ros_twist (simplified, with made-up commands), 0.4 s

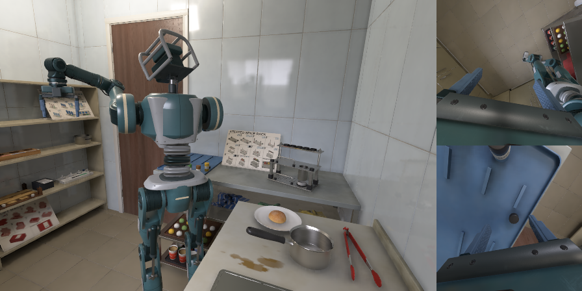R 567 -129 62, -1 0 -100, 16 99 -1, 80. L 154 472 425, 0 0 -100, 0 -100 0, 110. Base. Camera -1023 258 519, 88 -43 -22, -43 -90 3

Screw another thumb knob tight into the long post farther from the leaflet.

right_twist: {linear: {x: 0.020, y: 0.020, z: -0.006}, angular: {x: 0.02, y: -0.01, z: 0.08}}
right_gripper: {position: 0.080}
left_twist: {linear: {x: 0.000, y: 0.000, z: 0.000}, angular: {x: 0.00, y: 0.00, z: 0.00}}
left_gripper: {position: 0.110}
cmd_vel: {linear: {x: 0.000, y: 0.000}, angular: {z: 0.000}}
